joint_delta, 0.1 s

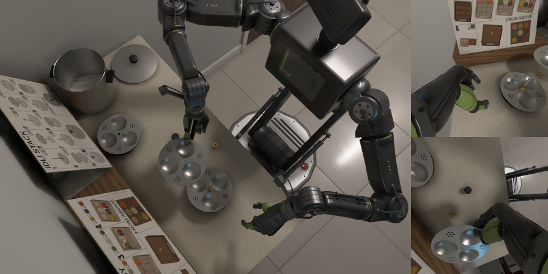R joints 96 43 -95 112 -91 73 36, 484 -104 167, 62 48 -62, -55 -30 -78, 0, tips 15 35 124, 25 45 124, 6 47 123, -10 43 56, -22 42 51. L joints 33 56 -26 120 54 -70 64, 490 216 153, 9 -49 -87, -98 -19 1, 31, tips 15 -15 125, 15 -79 126, 7 -44 74, -10 -41 66, -22 -39 59. Torso joints 418. Base. Camera 761 267 1349, -26 -27 -93, -76 65 2

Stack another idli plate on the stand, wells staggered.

R485440507481503489455501t501521492i495491497m499492496r500500500l500500500 L428602555480591590440499t500500500i500499500m500500500r500500500l500500501 T501 B500500500
